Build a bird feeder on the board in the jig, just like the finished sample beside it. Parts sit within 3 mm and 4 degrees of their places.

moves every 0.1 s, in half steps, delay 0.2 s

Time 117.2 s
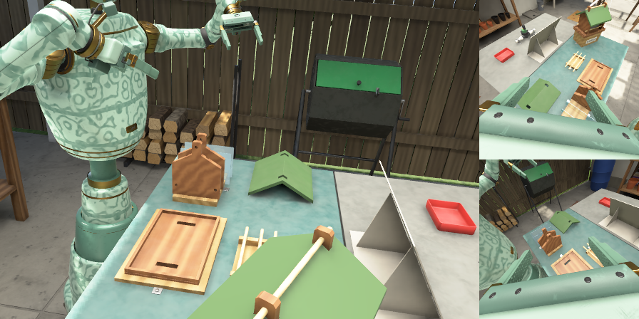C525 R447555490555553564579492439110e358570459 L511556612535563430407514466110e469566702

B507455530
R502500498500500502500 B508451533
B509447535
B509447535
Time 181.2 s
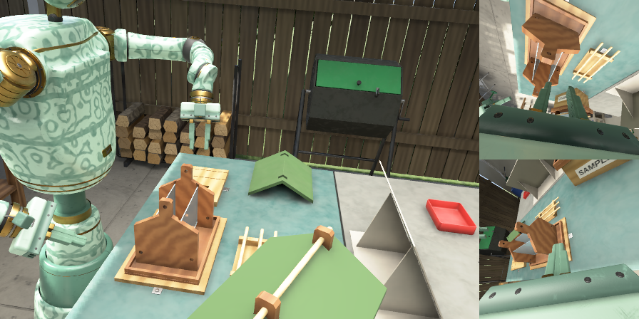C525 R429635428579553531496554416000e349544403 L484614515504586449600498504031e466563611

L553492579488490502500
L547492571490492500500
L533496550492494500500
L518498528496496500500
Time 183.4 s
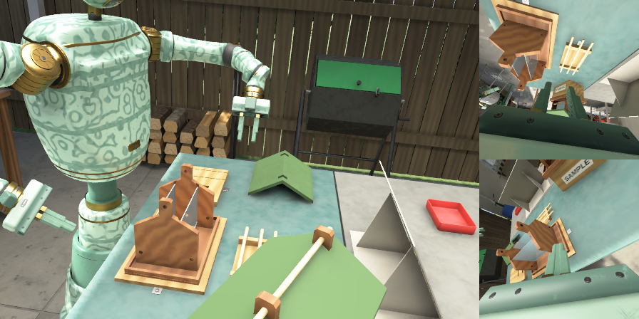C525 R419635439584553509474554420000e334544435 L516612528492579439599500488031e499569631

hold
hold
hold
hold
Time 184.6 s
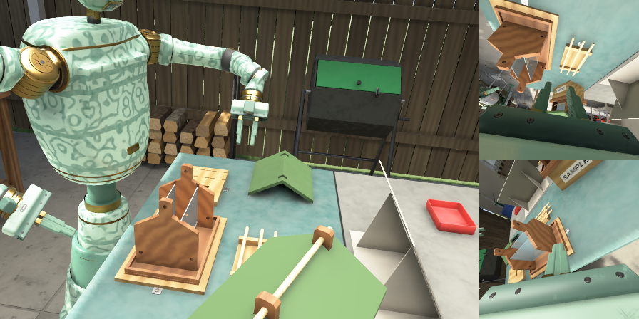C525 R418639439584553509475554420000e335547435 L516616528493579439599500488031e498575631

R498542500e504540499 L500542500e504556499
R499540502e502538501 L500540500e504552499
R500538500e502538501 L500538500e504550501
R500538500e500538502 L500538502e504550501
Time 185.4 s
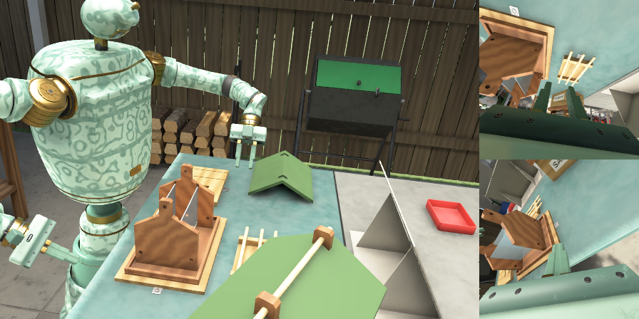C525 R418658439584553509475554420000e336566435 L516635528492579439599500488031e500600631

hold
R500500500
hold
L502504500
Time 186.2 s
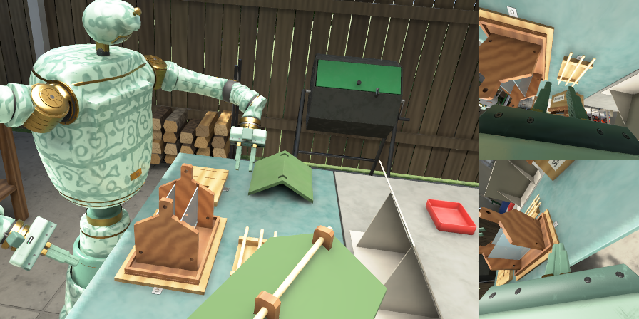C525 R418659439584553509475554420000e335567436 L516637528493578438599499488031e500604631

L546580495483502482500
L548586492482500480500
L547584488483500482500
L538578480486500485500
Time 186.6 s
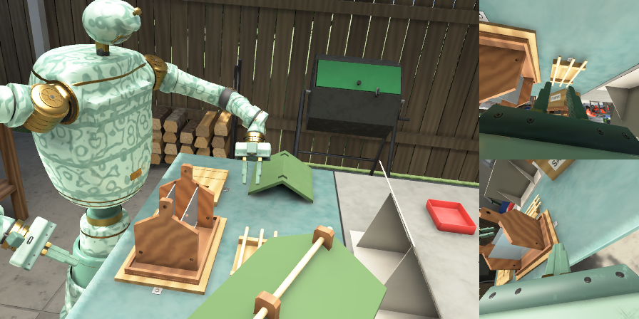C525 R418659439584553509475554420000e335567436 L524650526500573431598488487031e497613631

L526566471491500488500
L515550463
L509538461
L504530466
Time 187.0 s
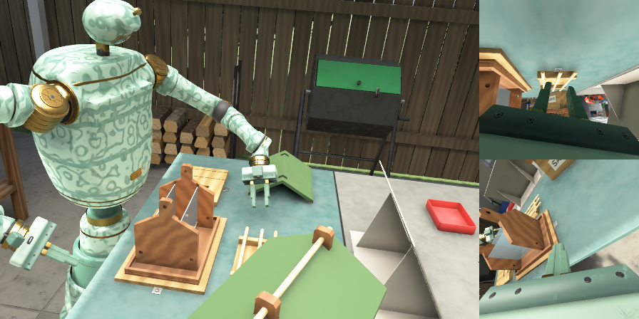C525 R418659439584553509475554420000e335567436 L532667522507565425596475487031e493625627

L502520477
L501512487
hold
L500502500
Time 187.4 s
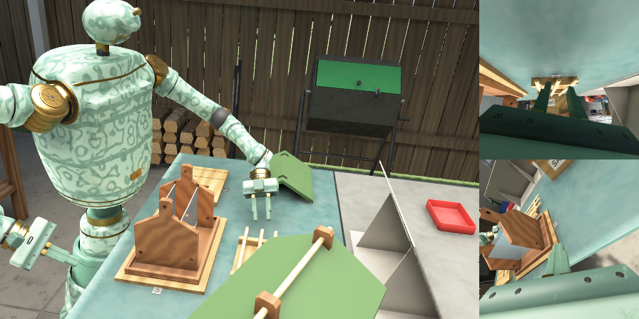C525 R418659439584553509475554420000e335567436 L533674515508565424596475488031e492628618

hold
hold
L500498500
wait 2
L499502496498500500500
L500506492
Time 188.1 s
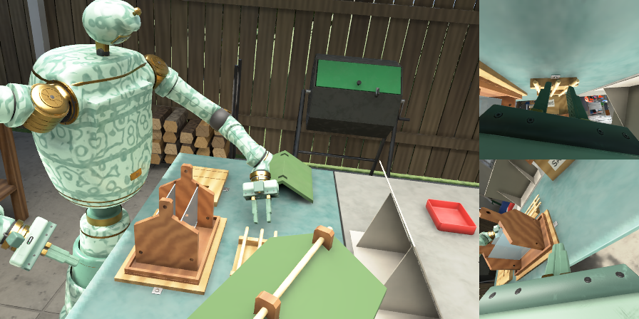C525 R418659439584553509475554420000e335567436 L533675514508565424596474488031e492629617

L500512484
L500516477
L500520475
L500520475
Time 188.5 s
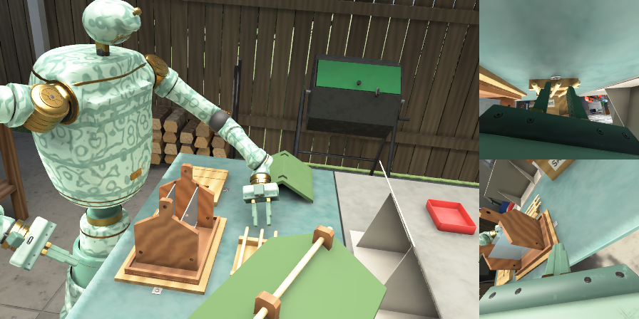C525 R418659439584553509475554420000e335567436 L533677512507564424596475488031e492629615

L499514482
L499508490
hold
L500500498
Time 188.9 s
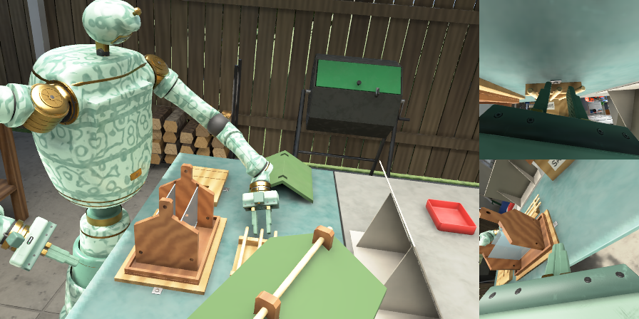C525 R418659439584553509475554420000e335567436 L533681507507564424596475488031e491631609

hold
hold
hold
L500498502500500500470
hold
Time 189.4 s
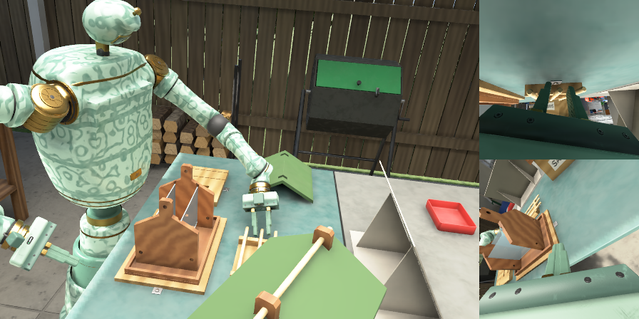C525 R418659439584553509475554420000e335567436 L533681506508565424596475488031e491631608

hold
hold
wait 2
L500494500
L500484500
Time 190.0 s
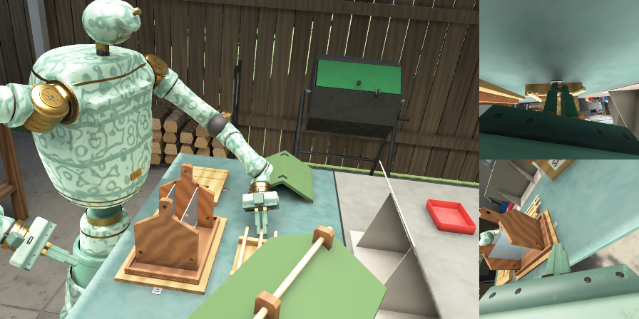C525 R418659439584553509475554420000e335567436 L533681507507565424596475488009e491631608

L500470502500500498500
L500458506
L499446519
L499440537500500500500
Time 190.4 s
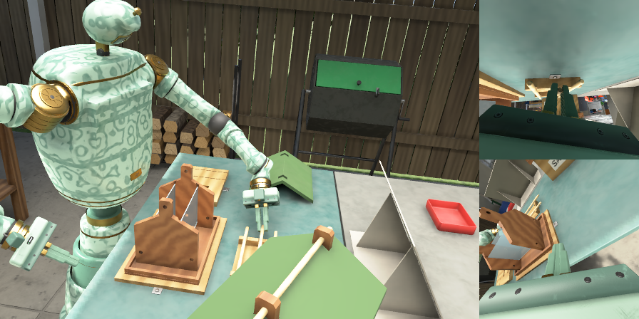C525 R418659439584553509475554420000e335567436 L533676507508565424596474488009e492630609

L497438561e513466569
L495436580
L490448591501502504500
L485464597501502506500
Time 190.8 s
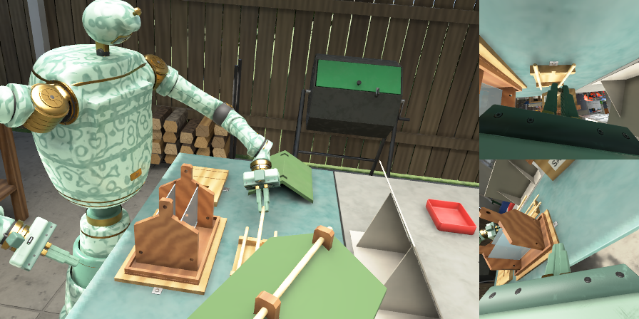C525 R418659439584553509475554420000e335567436 L533663517509565424596473489009e494624620

L476480603500500508500
L472492608501500510500
L471498613501502510500
L470498611501502510500
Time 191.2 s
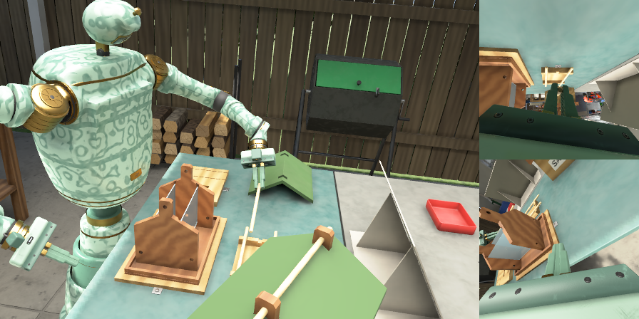C525 R418659439584553509475554420000e335567436 L529656539507565425597477489009e491618640

L470498611502502510500
L468500611502502510500
L467500607501502510500
L461502599501500512500
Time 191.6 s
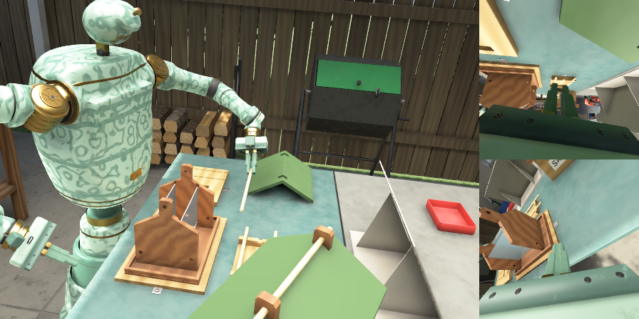C525 R418659439584553509475554420000e335567436 L523656563502566425598484488009e481610660

L444508580501500514500
L426512560501502514500
L407518540502502516500
L393524525501500520500
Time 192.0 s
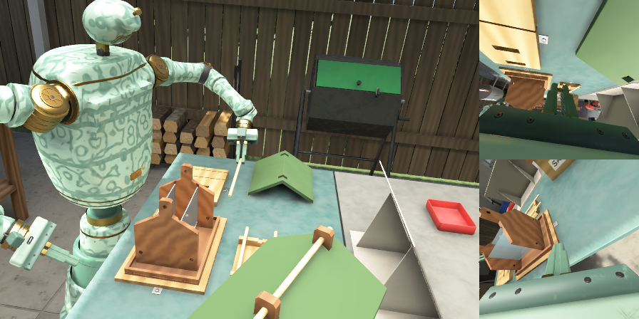C525 R418659439584553509475554420000e335567436 L512657583496567426599492489009e469598673

L389526518501500520500
L388526516502502518500
L388526516502502518500
L392526513503500520500
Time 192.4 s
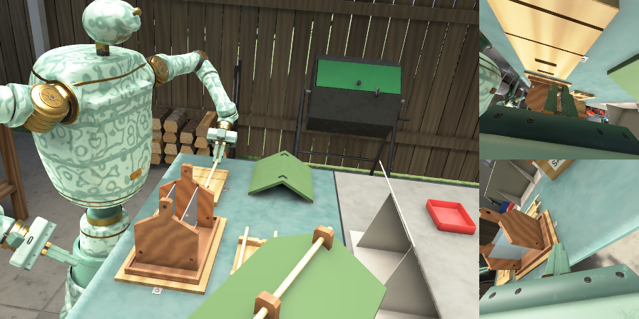C525 R418659439584553509475554420000e335567436 L489662588487567427599506488009e462587678

L411526506502500516500
L437528497501502510500
L464528488500502506500
L485526483
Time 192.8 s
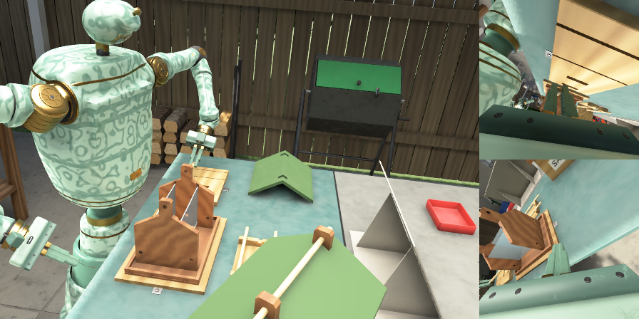C525 R418659439584553509475554420000e335567436 L468668590479566428598518488009e460583680

L494520485
L498512490
hold
hold
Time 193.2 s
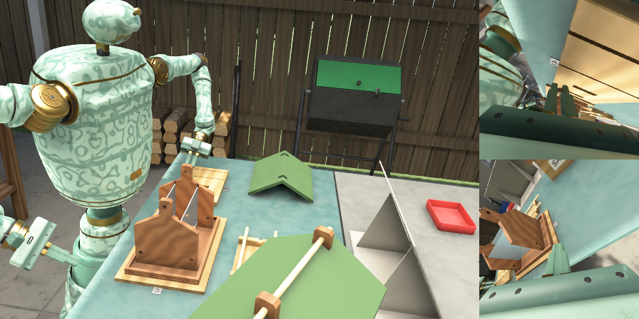C525 R418659439584553509475554420000e335567436 L464673586477565428597520488009e461590679

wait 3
L500500498
L500500494
L500500492
L498500492
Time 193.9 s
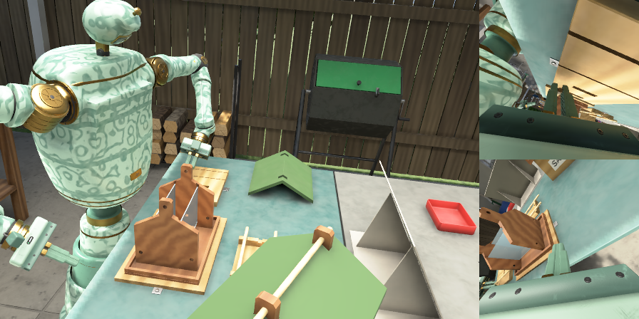C525 R418659439584553509475554420000e335567436 L464674586478565428597520488009e462591679

L498500492
L498498490
L500498492
L500500494
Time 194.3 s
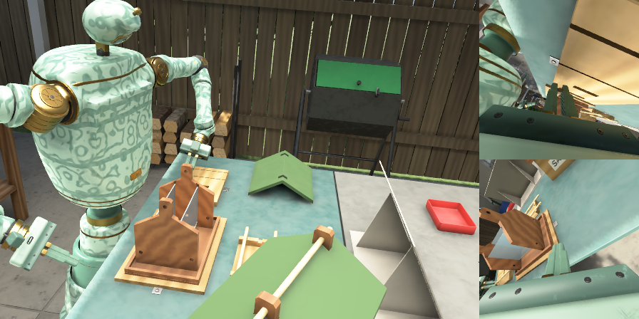C525 R418659439584553509475554420000e335567436 L464674584478565428597520488009e462592678

L499500494
L499500494
L499498494
L499498494
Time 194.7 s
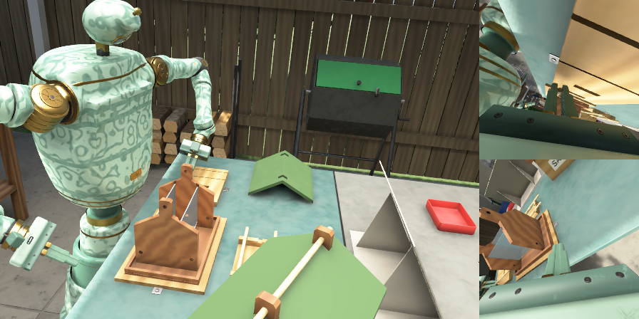C525 R418659439584553509475554420000e335567436 L464674582478565428597520488009e462594678

L499500494
L498500490
hold
L499498496
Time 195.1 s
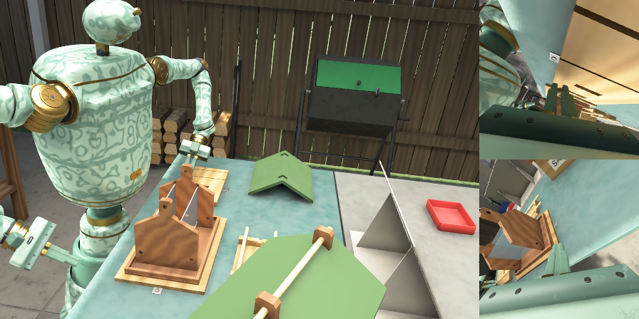C525 R418659439584553509475554420000e335567436 L464674581478566428597520488009e463595678

hold
hold
hold
L498500492
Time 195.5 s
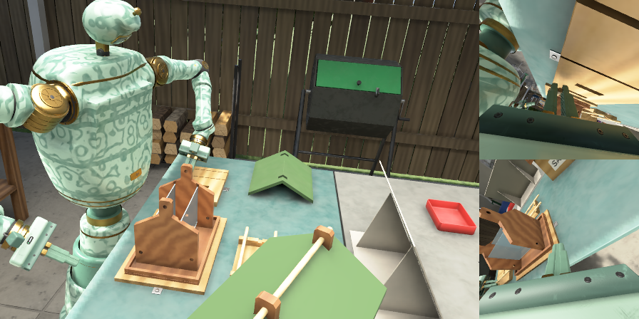C525 R418659439584553509475554420000e335567436 L464674580478566428597520488009e463596677

L498500482
L496498468
L494498458
L493498454
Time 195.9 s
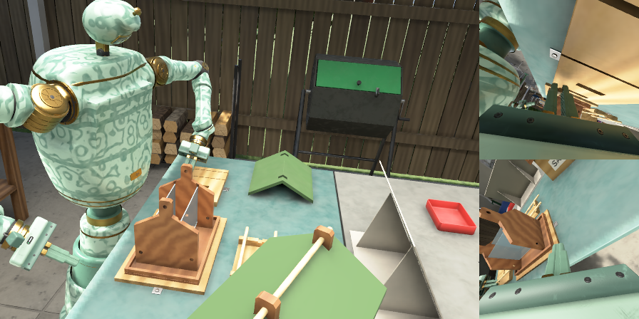C525 R418659439584553509475554420000e335567436 L464674578478565428597520488009e463598677

L493498454e517540477
L494498452e518540475
L494498450
L492498451
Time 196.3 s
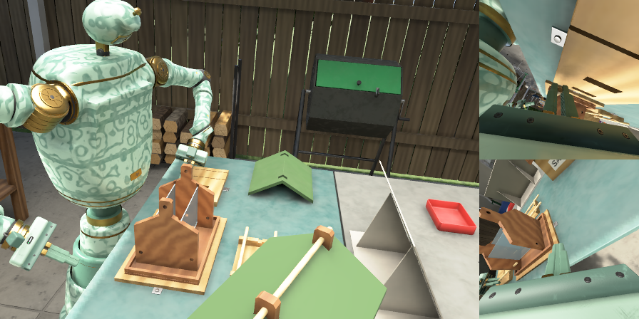C525 R418659439584553509475554420000e335567436 L462674568478565428597520488009e466606673

L492498452
L494498452
L494498452
L494498452
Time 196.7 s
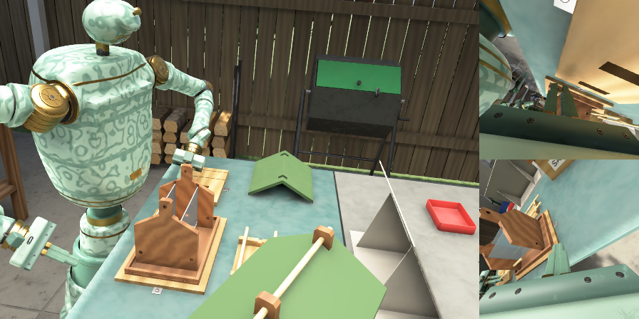C525 R418659439584553509475554420000e335567436 L461674557477566428597520488009e469617666

L492498452
L492498451
L492500452
L494500458
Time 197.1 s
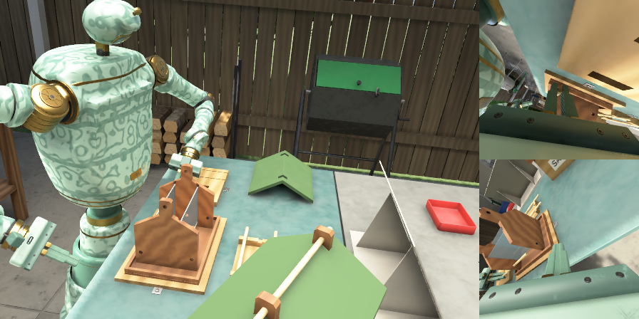C525 R418659439584553509475554420000e335567436 L459674546478566428597520488009e472626658

L496498468
L496498476502500500500
L496500483
L498500490502500500500
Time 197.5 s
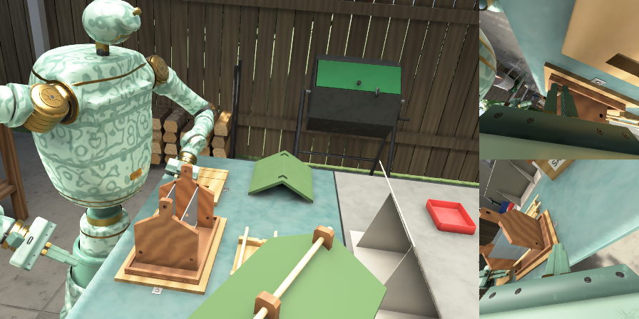C525 R418659439584553509475554420000e335567436 L458674537478565428597520488009e473633649

L499500494
hold
hold
hold
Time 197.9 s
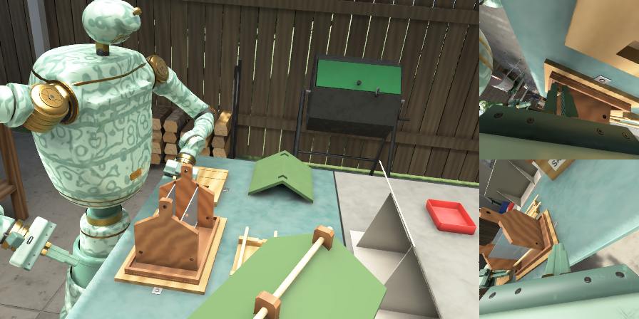C525 R418659439584553509475554420000e335567436 L458674534478567429597520488009e474635646

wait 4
L500502500
hold
hold
hold
L501502498
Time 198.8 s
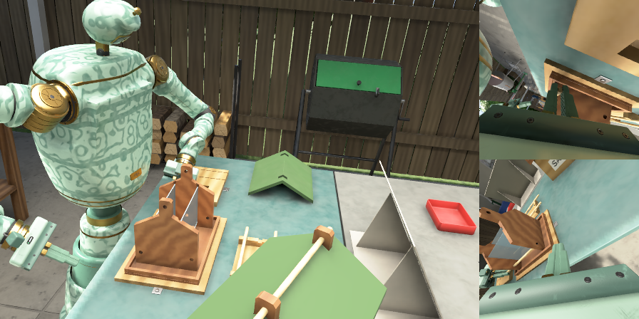C525 R418659439584553509475554420000e335567436 L458674534478566428597520488009e474636646

L501502496500500500500
L499502494
L498502492
L498502492500500500500
L500502494
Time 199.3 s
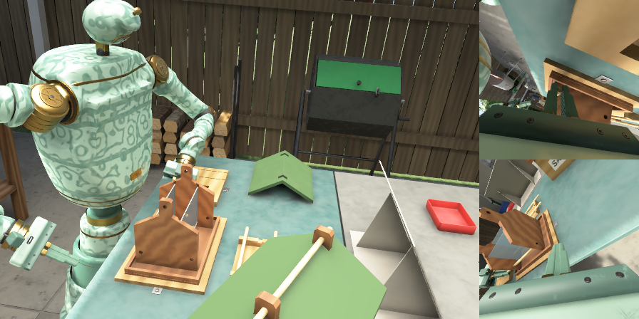C525 R418659439584553509475554420000e335567436 L457674533478566428597520488009e474636645

L499500494
L499500494
L499500494
L500500492
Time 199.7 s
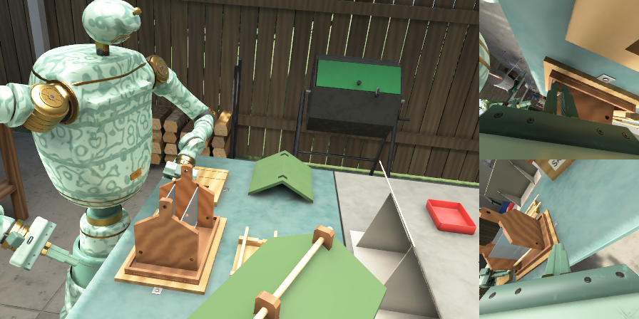C525 R418659439584553509475554420000e335567436 L457674532477565428597520488009e474637644

L499500490
L499500490
L498500490
L498500490
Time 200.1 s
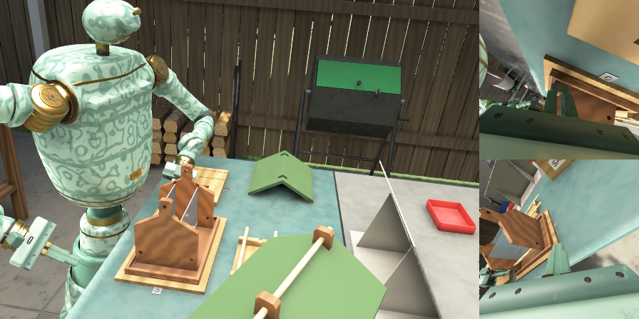C525 R418659439584553509475554420000e335567436 L457674530477566428597520488009e474638642

L499500490
L499500490
L498500490
L497500488
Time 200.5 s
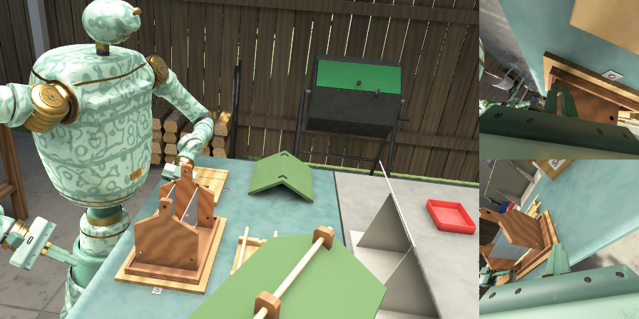C525 R418659439584553509475554420000e335567436 L457674528477566428597520488009e474639640

L497500488
L499500490
L499500490
L497500488
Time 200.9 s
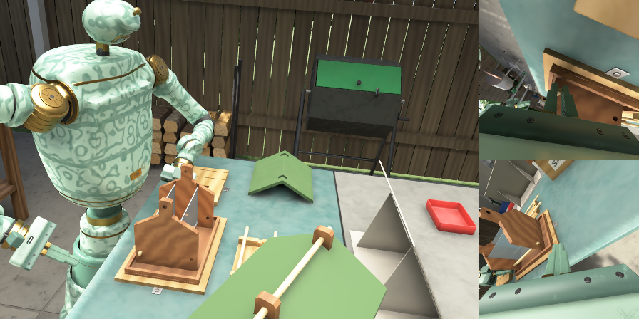C525 R418659439584553509475554420000e335567436 L457674526478566428597520488009e474640637

L497500488
L499500490
L499500490
L498500492
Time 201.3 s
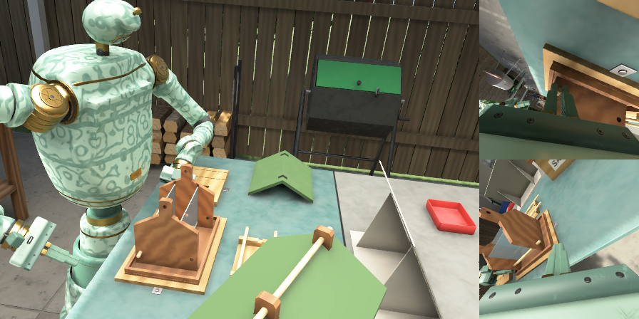C525 R418659439584553509475554420000e335567436 L456674523478566428597520488009e475641635

L499500494
hold
hold
hold
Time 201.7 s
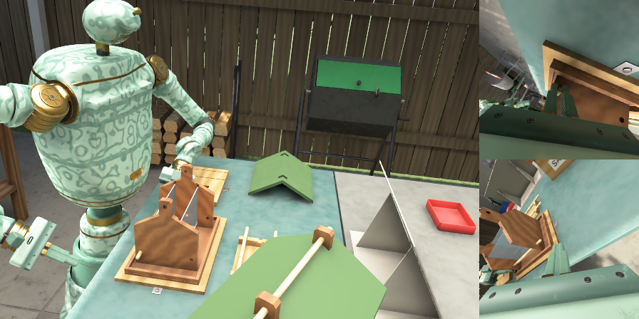C525 R418659439584553509475554420000e335567436 L456674522477566428597520488009e475642633

L500500500500500500514
hold
hold
hold
hold
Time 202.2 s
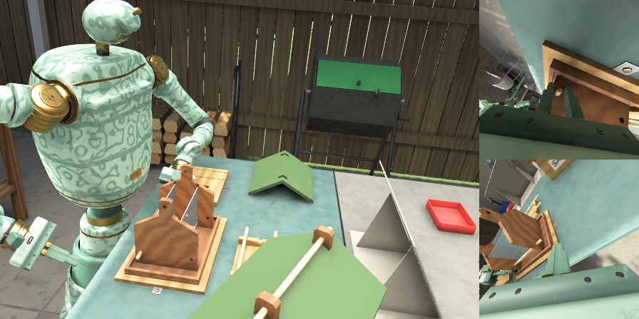C525 R418659439584553509475554420000e335567436 L456674522477566428597520488023e475642633

hold
L500496506500500500508
L501494514
L504490526
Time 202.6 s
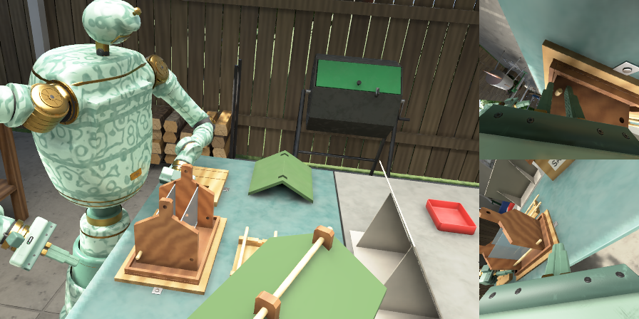C525 R418659439584553509475554420000e335567436 L456674522477566428597520488031e475642633

L506484533
L514478538500500498500
L527476534499500496500
L551472524499500490500
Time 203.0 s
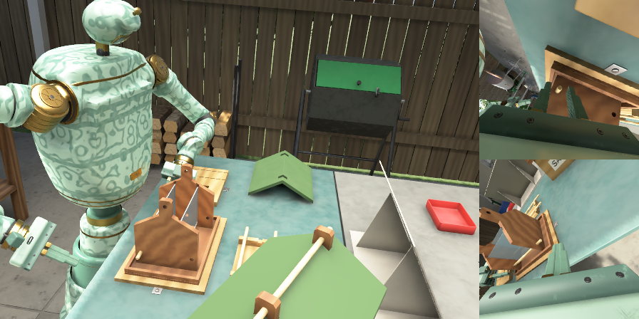C525 R418659439584553509475554420000e335567436 L457671528478566428597520488031e475639638

L574468514499500486500
L594466503498502484500
L604466496499502482500
L608474493499500480500
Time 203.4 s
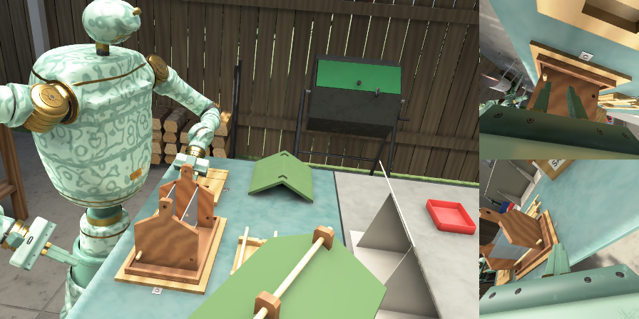C525 R418659439584553509475554420000e335567436 L470665533483567427599511488031e479631645

L607482492498500482500
L608494487498500484500
L610506485498500484500
L609512483498498484500
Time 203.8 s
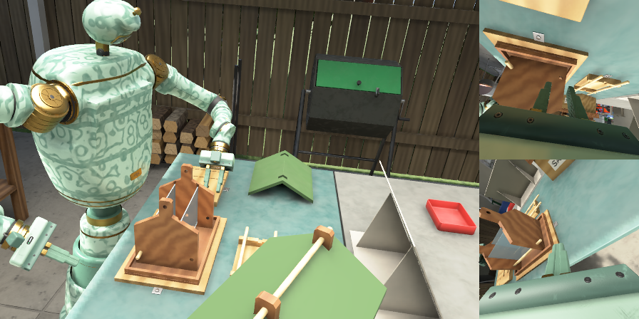C525 R418659439584553509475554420000e335567436 L494659531492568427599498487031e486623643

L607512481498498484500
L609512481498500482500
L607514481498500484500
L602516480499498486500
